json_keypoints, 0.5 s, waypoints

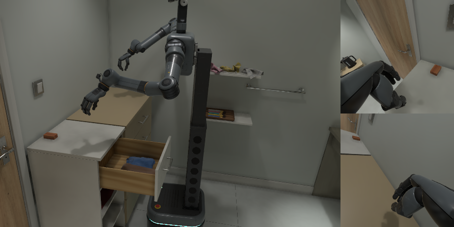R 515 -350 1217, 0 1 -100, 94 34 1, 8, tips 17 35 123, 25 59 124, 6 59 124, -14 59 120. L 514 429 1165, 24 -12 -96, -48 -88 0, 42, tips 17 -18 124, 26 -76 124, 6 -76 124, -15 -76 121. Base. Camera -30 1776 1735, 6 -92 -38, -99 -9 5
{"right": {"points": [514.8, -350.7, 1337.3, 502.0, -354.2, 1217.3, 528.2, -344.9, 1217.4], "thumb": [16.8, 34.9, 123.3], "index": [24.6, 59.0, 124.2], "middle": [5.6, 59.3, 124.3], "ring": [-13.7, 59.1, 120.5]}, "left": {"points": [485.6, 443.8, 1280.7, 499.5, 401.6, 1165.0, 529.1, 456.2, 1165.2], "thumb": [17.1, -17.7, 123.6], "index": [26.2, -76.2, 124.4], "middle": [5.6, -76.3, 124.4], "ring": [-15.2, -75.7, 121.0]}, "base": [0.0, 0.0, 0.000]}

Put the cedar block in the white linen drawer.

{"right": {"points": [520.1, -350.9, 1344.5, 507.1, -354.3, 1224.4, 533.4, -345.0, 1224.6], "thumb": [16.9, 34.7, 123.3], "index": [24.1, 59.1, 124.2], "middle": [5.6, 59.4, 124.3], "ring": [-14.0, 59.1, 120.4]}, "left": {"points": [560.3, 429.1, 1320.0, 590.6, 390.0, 1206.4, 604.8, 450.4, 1206.3], "thumb": [17.1, -17.8, 123.6], "index": [25.9, -76.4, 124.3], "middle": [5.6, -76.0, 124.0], "ring": [-15.5, -76.2, 120.9]}, "base": [0.1, 0.1, 0.000]}
